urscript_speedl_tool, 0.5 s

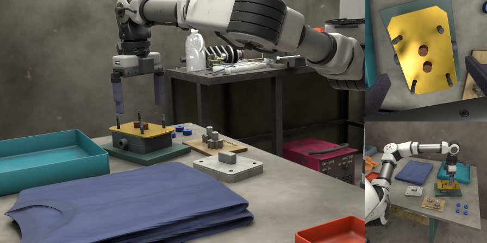R -114 203 1128, -1 100 0, 72 0 69, 110. Base. Camera 328, -1 22 98, 100 6 0

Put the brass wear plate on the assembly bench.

speedl(in_tool([0.004, 0.001, 0.009, 0.00, -0.01, -0.01]), a=5)
rq_move(1)
set_base([0.000, 0.000, 0.000])
